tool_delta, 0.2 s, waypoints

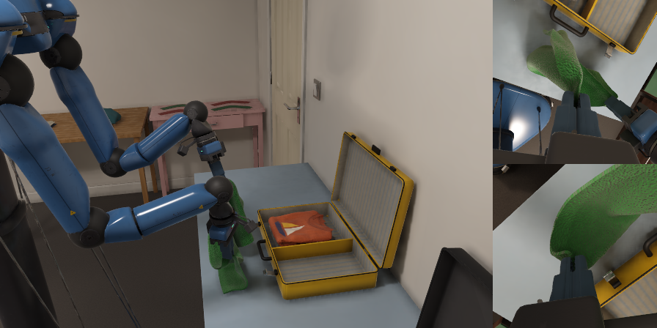R -78 681 930, 4 99 15, 33 -15 93, 3. L -100 536 1112, 30 92 -23, 42 -35 -84, 5. Base. Camera 831, -1 40 92, 100 4 0

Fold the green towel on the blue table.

R492501476495501514498 L506494496498498485497 B500500500
